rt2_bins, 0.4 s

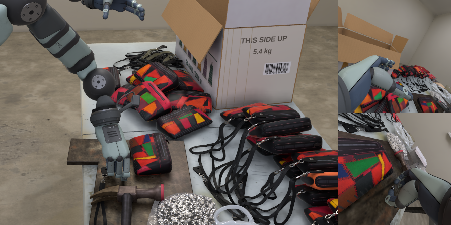R 479 -138 8, 0 0 -100, 23 -97 0, 10, tips 14 23 90, 15 55 91, 5 36 63, -8 34 56. L 524 255 241, 18 -95 -24, -98 -16 -8, 81, tips 13 10 103, 18 -89 104, 3 -89 105, -11 -90 102. Camera 416 -989 653, 17 85 -49, 98 -17 4

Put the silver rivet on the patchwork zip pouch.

0 128 129 133 128 128 128 246 128 132 127 128 124 128 128 128 128 128 128 128 128 128 128 128 128 128 0 128 128 128 128 128 128 128 128 128 128 128 128
